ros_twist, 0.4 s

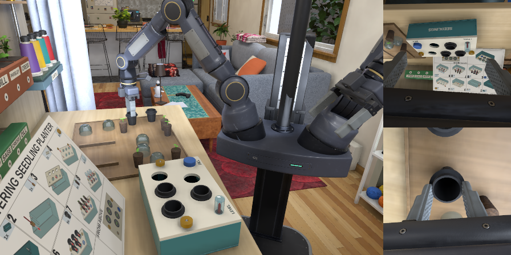R 66 -637 927, 0 0 -100, 64 77 0, 40. L 386 86 1123, 28 -62 -73, 91 40 0, 110. Base. Camera 1045 -21 1364, -86 -29 -41, -33 94 2

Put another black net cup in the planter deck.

right_twist: {linear: {x: 0.044, y: 0.048, z: 0.164}, angular: {x: 0.00, y: 0.00, z: 0.07}}
right_gripper: {position: 0.038}
left_twist: {linear: {x: 0.000, y: 0.000, z: 0.000}, angular: {x: 0.00, y: 0.00, z: 0.00}}
left_gripper: {position: 0.110}
cmd_vel: {linear: {x: 0.000, y: 0.000}, angular: {z: 0.000}}
